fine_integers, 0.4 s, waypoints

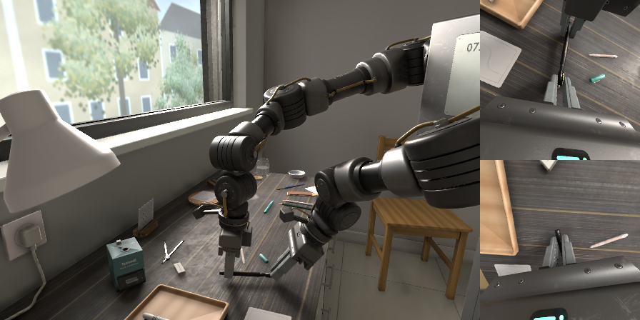R 622 -185 24, 8 -3 -100, -36 -93 0, 9. L 517 -146 26, 57 -22 -79, -37 -93 0, 12. Camera 770 412 461, -27 -93 -26, -96 28 -1
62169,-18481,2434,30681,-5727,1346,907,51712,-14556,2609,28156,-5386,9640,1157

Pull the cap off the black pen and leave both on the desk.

62697,-18690,2227,30729,-5467,1347,0,49415,-13719,2436,28113,-5321,9778,0
